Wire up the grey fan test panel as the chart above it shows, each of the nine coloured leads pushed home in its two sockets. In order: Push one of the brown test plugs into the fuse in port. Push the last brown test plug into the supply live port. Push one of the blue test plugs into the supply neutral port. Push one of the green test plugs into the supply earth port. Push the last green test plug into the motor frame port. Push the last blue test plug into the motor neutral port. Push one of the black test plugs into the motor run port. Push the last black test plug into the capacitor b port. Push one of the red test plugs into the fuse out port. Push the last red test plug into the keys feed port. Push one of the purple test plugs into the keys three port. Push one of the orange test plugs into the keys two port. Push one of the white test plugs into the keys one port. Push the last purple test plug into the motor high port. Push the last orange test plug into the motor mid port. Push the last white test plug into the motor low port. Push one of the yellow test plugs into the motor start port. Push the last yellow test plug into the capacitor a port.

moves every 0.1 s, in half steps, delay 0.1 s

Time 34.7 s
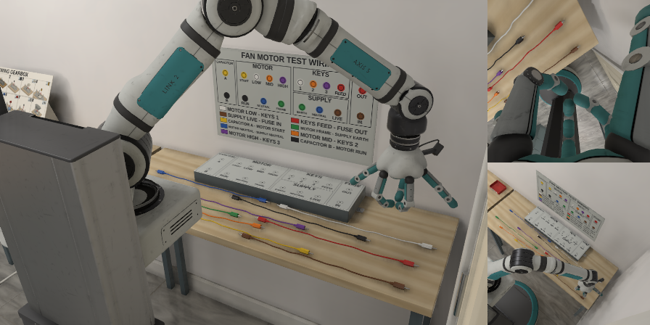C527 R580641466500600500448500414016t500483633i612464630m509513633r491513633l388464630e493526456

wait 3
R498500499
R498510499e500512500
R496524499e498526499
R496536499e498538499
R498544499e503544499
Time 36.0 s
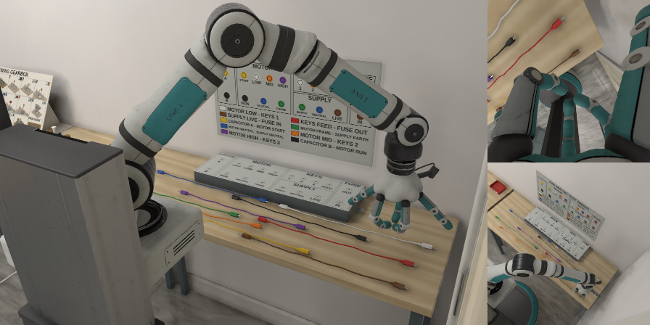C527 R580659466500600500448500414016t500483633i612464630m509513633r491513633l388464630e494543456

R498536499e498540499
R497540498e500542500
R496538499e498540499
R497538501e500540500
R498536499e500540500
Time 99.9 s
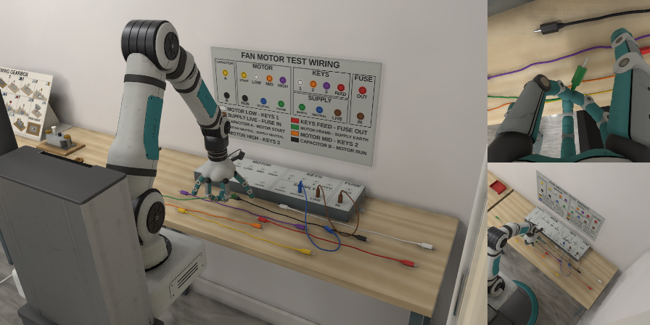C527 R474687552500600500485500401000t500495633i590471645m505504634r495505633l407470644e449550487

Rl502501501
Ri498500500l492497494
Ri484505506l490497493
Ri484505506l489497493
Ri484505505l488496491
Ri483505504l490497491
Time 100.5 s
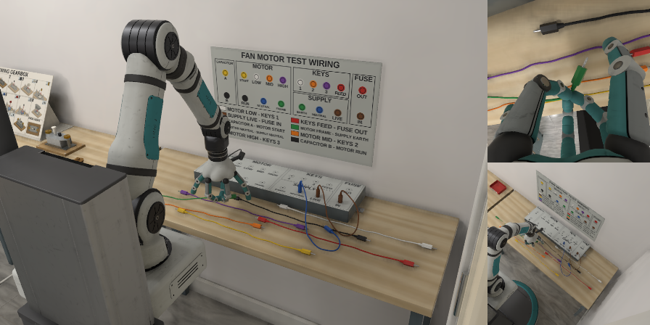C527 R474687552500600501485500401000t500495633i574476651m505504634r495505633l396466636e449550487

Ri483506503l493497493
Ri483506502
Ri483506501
Ri483505500
Ri485505499
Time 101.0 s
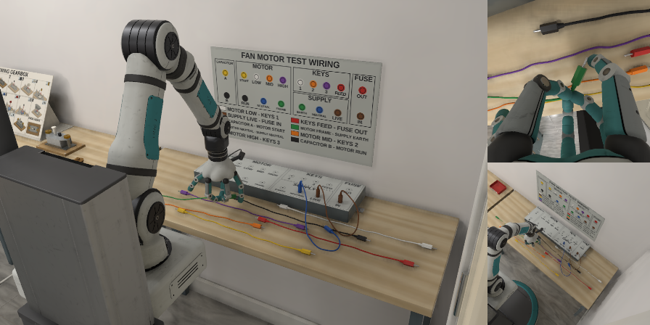C527 R474687552500600501485500401000t500495633i551484654m505504634r495505633l391464631e449550487

Ri486504499
Ri488504499
Ri489504499
Ri488504498
Ri488504498
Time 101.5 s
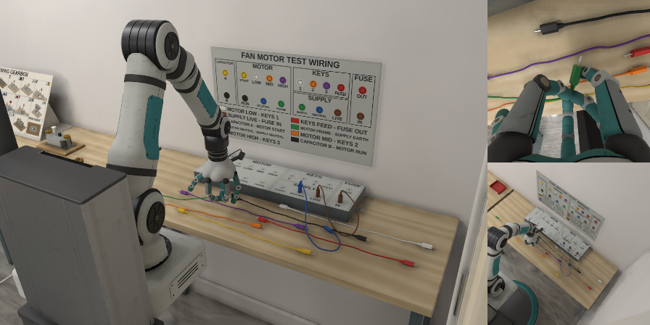C527 R474687552500600501485500401000t500495633i532490653m505504634r495505633l391464631e449550487

Ri488503497
Ri488503497
Ri488503496
Ri488502496
Ri488502496
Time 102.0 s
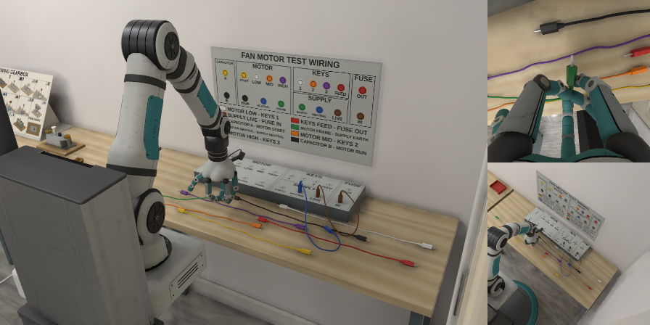C527 R474687552500600501485500401000t500495633i515495649m505504634r495505633l391464631e449550487

R503488495500496500500i489502496
R506474492500488500500i488502495
R509454487501476498500i487503493
R515434481499464497500i491503495
R522422474499458497500i495502497
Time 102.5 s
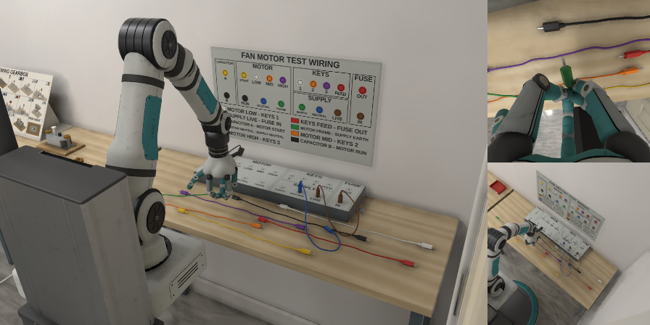C527 R475680550501600501498501400000t500496632i510496648m505504635r495505634l391464631e447546480

R530418467499454494500
R535422459498452492500i496502497
R539428454498452492500
R543430452497454491500
R545430451497454491500
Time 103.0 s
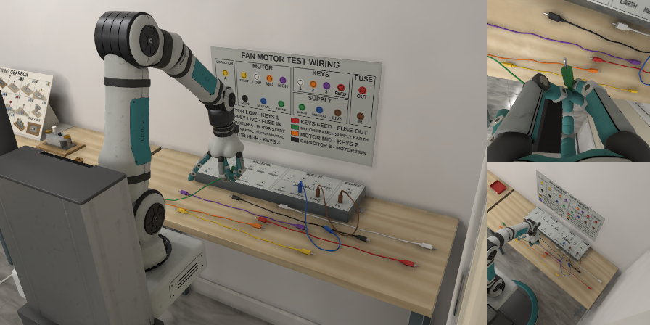C527 R484660541506600502541499409000t500496632i511497648m505504635r495505634l391464631e441541462

R545430451495452489500
R544432453495452489500
R542444463495452487500
R542460478492452483500
R539486503489450478500
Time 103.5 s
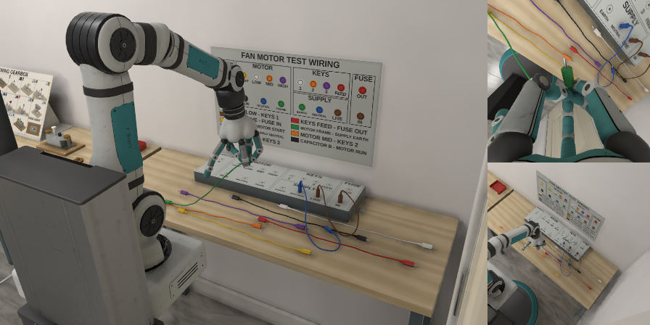C527 R496643530516599503576489436000t500496632i511497648m505505635r494505634l391464631e435540449

R538508526489448473500
R536522539487446469500
R537528542485448465500
R536530544482448466500i495501498
R534530545479450467500
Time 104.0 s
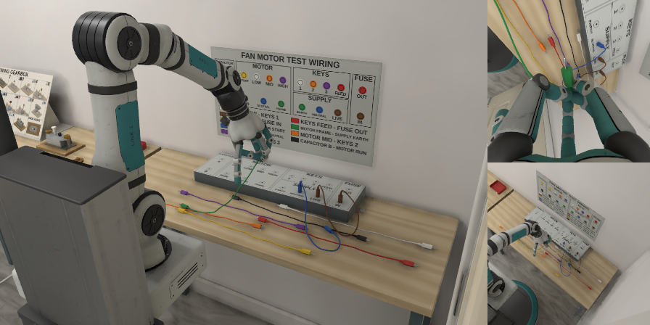C527 R508646538541591505590461482000t500496632i511497648m505505635r494505634l391464631e440540458

R536530546478450465500
R537532545475452466500
R538532548475458466500
R539534553475464466500
R543542558479470467500
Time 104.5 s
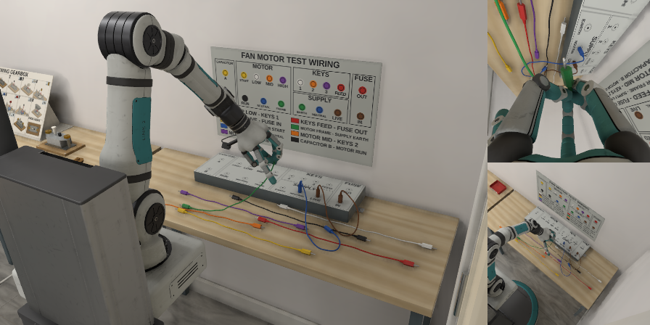C527 R518654551564576508571437531000t500496632i510497648m505505635r494505634l391464631e446545475

R547548566484478467500
R544556559489486473500
R539566546493490478500
R528560526497494486500
R517548511
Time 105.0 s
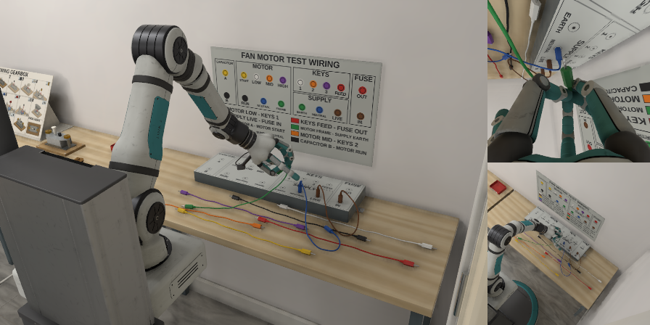C527 R530669566579560510548428550000t500496632i510497648m505505635r494505634l391464631e455557498

R507528500501500498500
hold
hold
hold
Ri507498501
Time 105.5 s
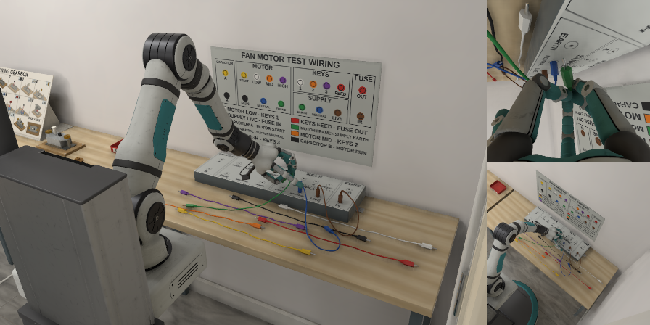C527 R531674567580559510547427550000t500496632i510497648m505505635r494505634l391464631e456559500

hold
hold
Ri507497500
Ri507497500
Ri507497500
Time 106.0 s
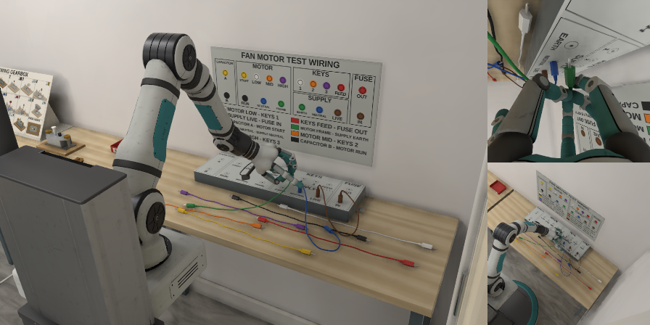C527 R531674567580559510547427550000t500496632i519494648m505505635r494505634l391464631e456559500

Ri507498500
Ri507498499
Ri506498499
Ri503499499
hold
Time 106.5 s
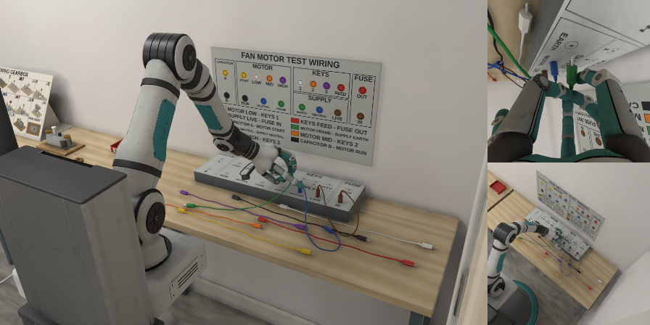C527 R531674567580559510547427550000t500495633i528491647m505504635r494505634l391464631e456559500

hold
R501498498
R501500498
R503506499
R504512498
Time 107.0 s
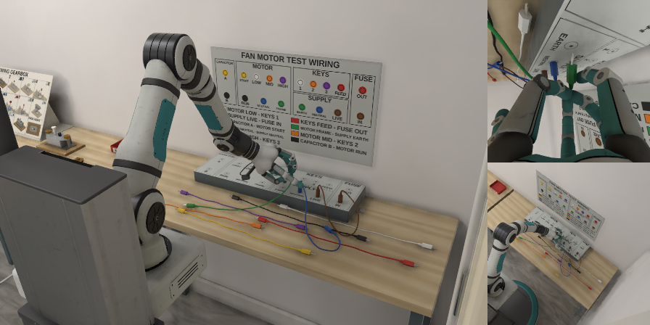C527 R531675568580559510547427550000t500494633i529491647m505504635r494505634l391464631e456560501

R502512497
R501508498
R501504498
R501502498
R499502497
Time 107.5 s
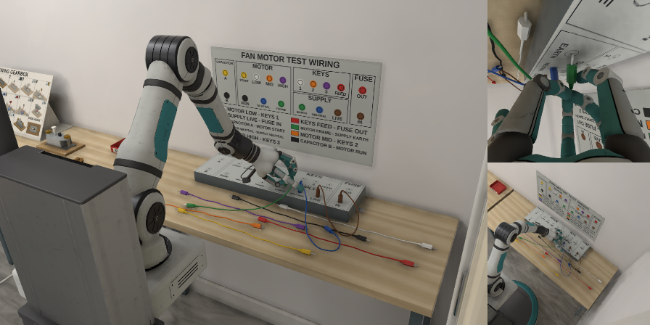C527 R532678568580559510547427550000t500494633i529491647m505504635r494505634l391464631e457561502

R499500497
hold
hold
hold
hold
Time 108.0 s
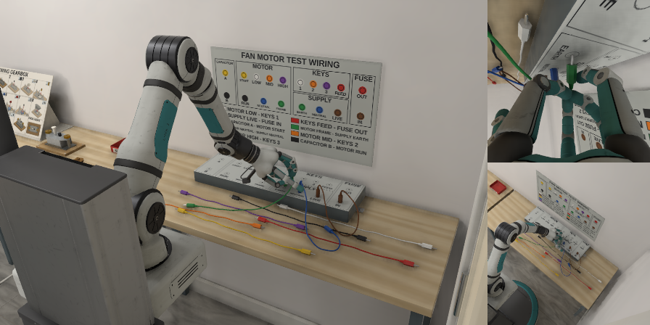C527 R532678568580559510547427550000t500495633i529491647m505504635r494505634l391464631e457561502

hold
R493496500
R484492502
R482492502
R481494504
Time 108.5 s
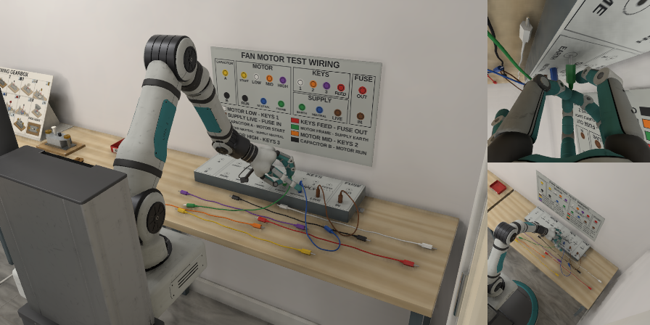C527 R529677568580559510547427550000t500495633i529491647m505504635r494505634l391464631e456561502

R482496505
R483498503
R490502500
R497508498
R501514496
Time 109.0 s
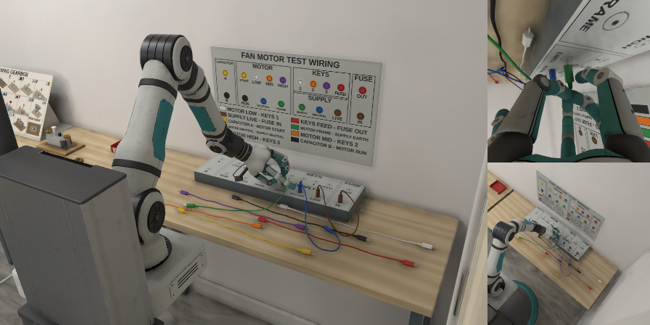C527 R525677569580559510547427550000t500495633i529491647m505504635r494505634l391464631e454561503

R501518496
R501516496
R501516496
R501518496
R502518497
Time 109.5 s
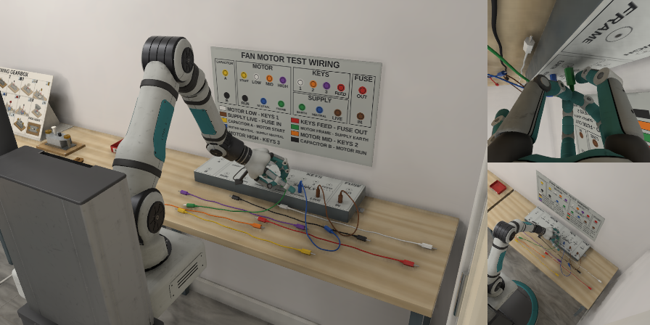C527 R525680569581558511547427549000t500496633i529491647m505505635r494505633l391464631e454562504

R502518497
R502516497
hold
hold
hold
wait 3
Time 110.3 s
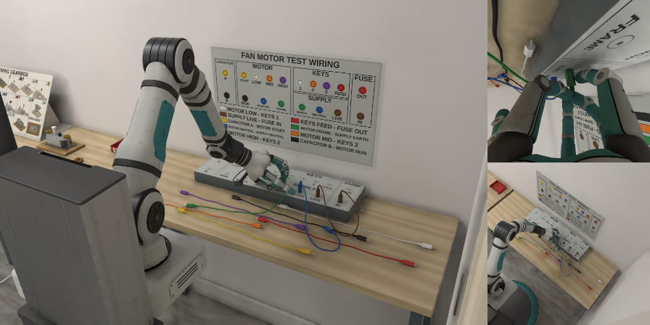C527 R525681569581558511547427549000t500496633i529491647m504506634r494505633l391464631e455563505

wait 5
R502506497t500496500i555482500m500501498r501501499l498500499
R502502497t500491500i576475489m503504498r499505499
R502498497t500486500i572476479m506507497r497509499
R498502496t500487500i565473472m506508498r497510499l498500499
R494502498497498505500t500495500i551471473m503505500r498505500
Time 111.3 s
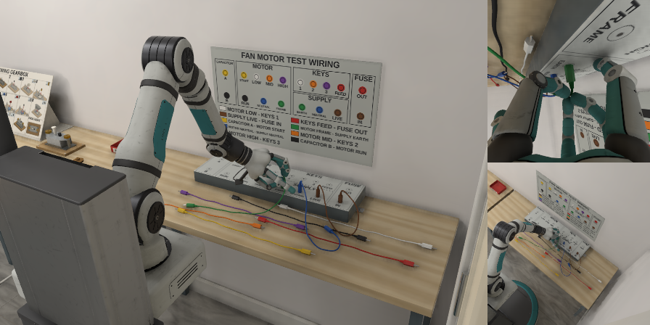C527 R526678569581558511547426548012t500485632i572491651m508511632r492511632l388464629e454561503

R488498499493498510500t500501500i544469469m501501501r499501500l500500501
R482484495489498519500i537468464m499499501r500499501l500500501
R478470493487498530500i527472467
R481456492488498535500i514485478
R485448494492500540500i497500504
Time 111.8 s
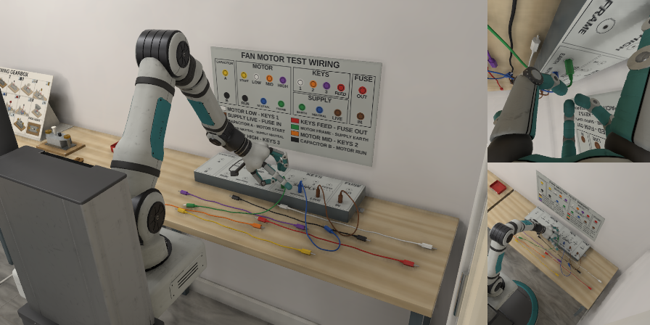C527 R521673568569572509559437551017t500484632i621458619m510513632r491514633l388464630e452554494

R483454496493498539500i494505508
R481476499493494532500i494506508l498499498
R472496498491490530500i495504506
R456504494487484537500
R436506490485476540500l500500499
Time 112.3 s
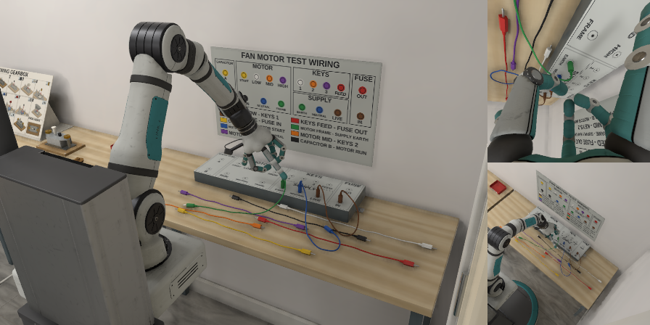C527 R514667568542591506572463559017t500484632i614463628m509513632r491514633l387463629e453551488

R419508491486468534500
R406510492488462528500
R399514489490460522500
R397514488490458518500l500500501
R397514488492458516500
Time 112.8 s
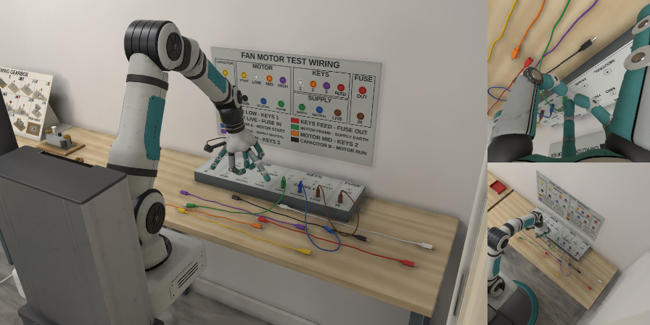C527 R489671565515599503555489583017t500484632i613463629m509513632r491514633l388464629e449549486

R397518488493458517500l500500501
R400522487496460517500
R410532490498466513500
R426552491498476511500l499500499
R444564493498486506500
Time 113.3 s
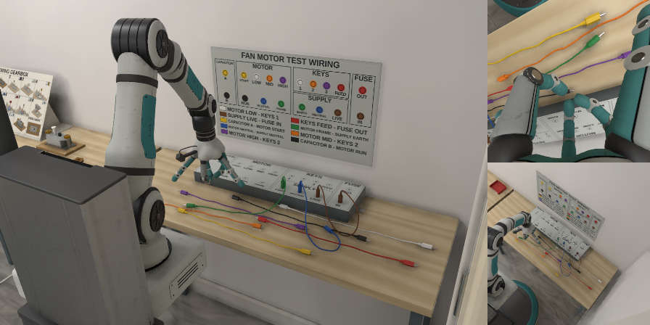C527 R462678563502600501523498597017t500484632i613463629m509513632r491514633l389464631e443549488

R465556495l498499498
R482538495
R493516495
R499502497
hold
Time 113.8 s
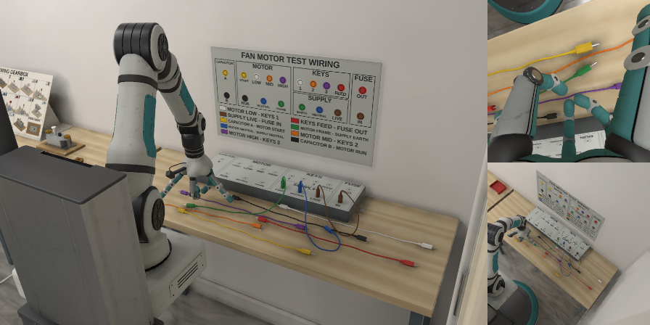C527 R455689562500600500519500598017t500484632i613463629m509513632r491514633l387463629e443552493

hold
R501522498500498500500
R501546498
R501550498
R501538498
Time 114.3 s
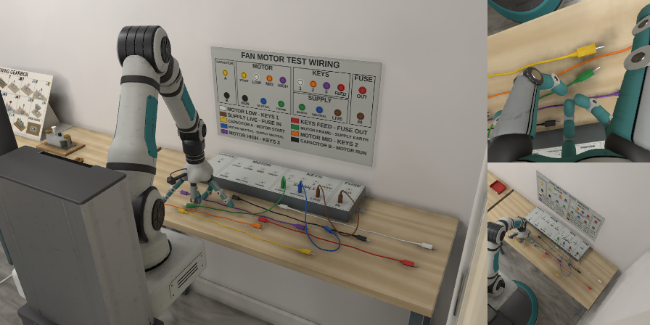C527 R455697562500600500519500598017t500484632i613463629m509513632r491514633l387463629e444555498

R502528497
R502518497
R499508497
hold
hold
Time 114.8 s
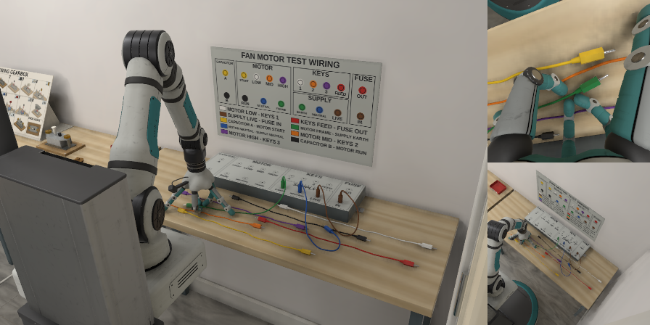C527 R455701562500600500519500598017t500484633i613463629m509513632r491514633l387463629e444557501

Rt500500501
hold
R501500498
hold
R502502497
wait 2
Rt500501500m500499500r500498500
Rt500505500m498496500r502496500
Rm497496500
Rt500505500r503496500
Rt500505500m497496500r503496500
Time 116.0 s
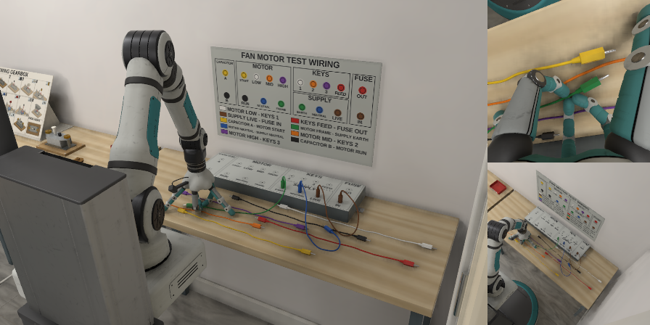C527 R456701562500600500519500598007t500489632i613463629m507510632r493510632l387463629e444558501

Rr503496500
Rt500505500m497496500r503496500
R499502497t500505500m496496501r504495502
Rt500500499m495495501r505495501
Rt500502498m498499498r502499498
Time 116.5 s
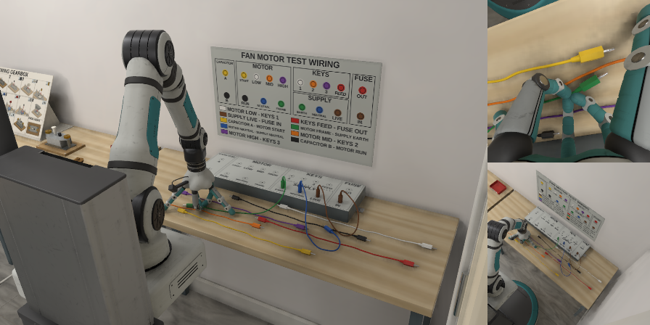C527 R456701563501600501519499598001t500491635i613463629m506506635r494505635l387463629e444557501

Rt500510493i497501503m494494493r506494493l502501502
Rt500517487i494502505m491490488r510490488l504502504
Rt500520482i494502505m488486484r512486484l507502506
R501498496i494502505l507502506
R501488496i494502505l506502505
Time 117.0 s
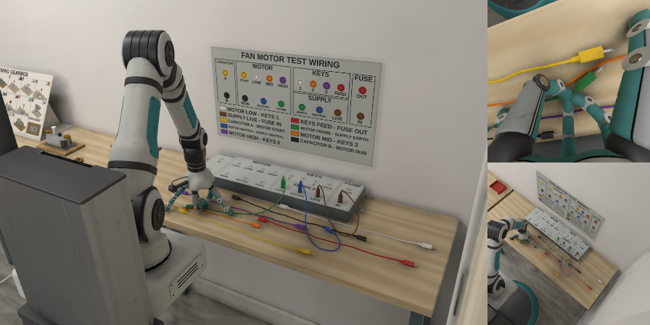C527 R456701562500600500519500598000t500494633i607465634m505506633r495506633l393465634e444557501

R502472497t500517483i494502505l506502505
R505456496i494502504l506502504
R508442496i494502504
R511436495i493502504l503501502
R509456497i493502504l505502503
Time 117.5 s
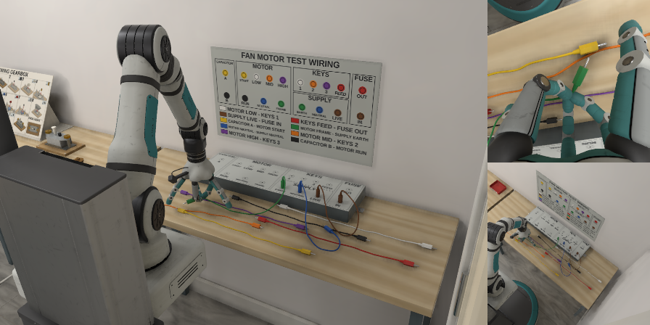C527 R457689562500600501519499598000t500494633i598468640m505506633r495506633l401468640e443552493

R504484498i493502504
Ri494502503
Ri495502502l503501502
Rl503501502
hold
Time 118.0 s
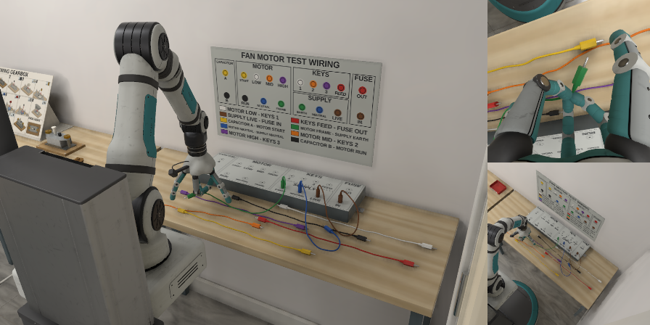C527 R457687562500600500519500598000t500495633i589471645m505506633r495506633l406470644e443551492

Ri496501501l495498496
Ri484505506l493498495
Ri484505505l492497494
Ri484505505l490497493
Ri483505503l490497492
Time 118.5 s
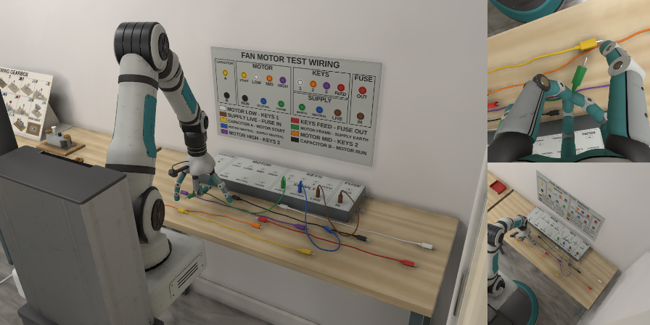C527 R457687562500600500519500598000t500495633i573476650m505506633r495505633l398467638e443551492

Ri484505502l491497492
Ri485505502l493498494
Ri487504501
Ri488504501
Ri488504501
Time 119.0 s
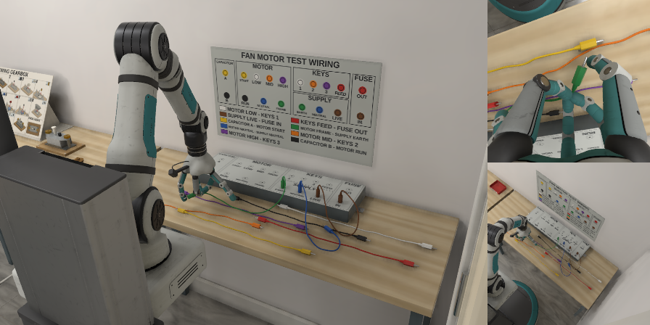C527 R457687562500600500519500598000t500495633i549484653m505506633r495505633l388464629e443551492

Ri489504500
Ri488504500
Ri488504499
Ri488504499
Ri488504498
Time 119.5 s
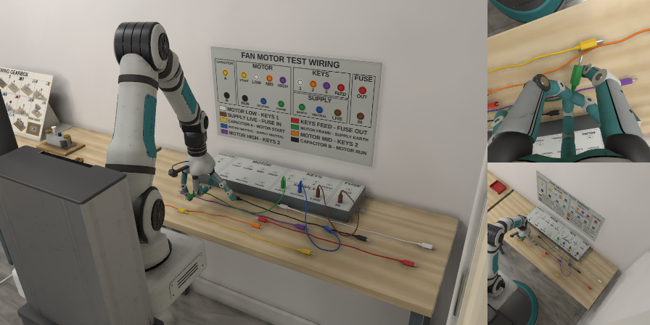C527 R457687562500600500519500598000t500495633i534489653m505506633r495505633l388464629e443551492

Ri488504498
Ri488504497
Ri488503497
Ri488503496
Ri488503496
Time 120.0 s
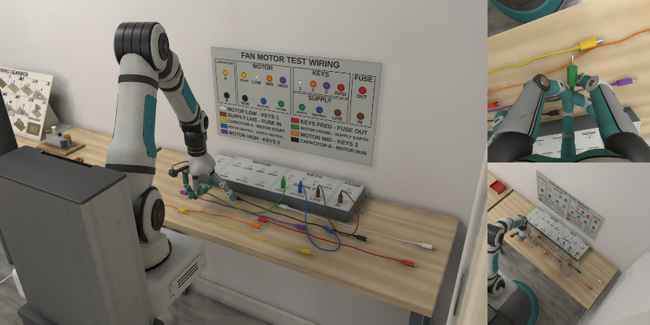C527 R457687562500600500519500598000t500495633i516495649m505506633r495505633l388464629e443551492

R506490499500502500500i489503496
R513478499500508500500i489502496
R524462500502518497500i489502495
R539448500502530489500i488502494
R553444504505536479500i487502493
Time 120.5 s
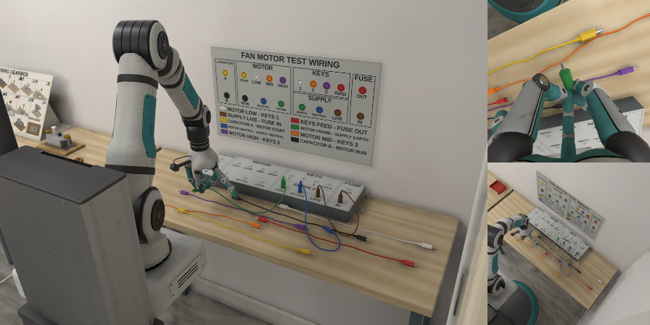C527 R463680562504600501532498595000t500496632i509497647m506506634r495505633l388464629e444549487

R563452507507536468500i486502492
R569460506511536462500i485503491
R570468507515536457500
R572470508519534455500
R574472509522534454500
